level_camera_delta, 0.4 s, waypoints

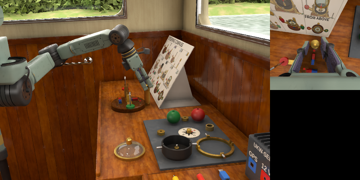R 32 344 1117, 42 90 10, 24 0 -97, 36. Base. Camera 1266, -1 32 95, 100 4 0

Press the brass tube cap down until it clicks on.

R501497500497500511500 B500500500
